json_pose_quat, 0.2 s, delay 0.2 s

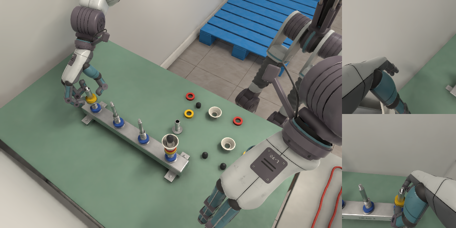R 786 -304 114, 0 42 -91, 100 0 0, 28, tips 25 24 134, 25 90 135, 9 55 82. L 730 242 323, 0 0 -100, -100 0 0, 119, tips 21 13 152, 30 -130 154, 6 -130 154. Base. Camera 900 271 794, -35 -43 -83, -77 64 -2
{"right": {"position": [0.786, -0.304, 0.114], "rotation": [0.149, -0.689, -0.692, -0.152], "gripper": 0.028, "thumb": [0.025, 0.024, 0.134], "index": [0.025, 0.090, 0.135], "middle": [0.009, 0.055, 0.082]}, "left": {"position": [0.730, 0.242, 0.323], "rotation": [0.000, 0.707, -0.707, 0.000], "gripper": 0.119, "thumb": [0.021, 0.013, 0.152], "index": [0.030, -0.130, 0.154], "middle": [0.006, -0.130, 0.154]}, "base": [0.000, 0.000, 0.000]}

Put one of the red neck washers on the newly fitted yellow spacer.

{"right": {"position": [0.782, -0.319, 0.140], "rotation": [0.149, -0.688, -0.693, -0.153], "gripper": 0.029, "thumb": [0.025, 0.023, 0.133], "index": [0.025, 0.093, 0.136], "middle": [0.009, 0.055, 0.092]}, "left": {"position": [0.729, 0.242, 0.323]}}
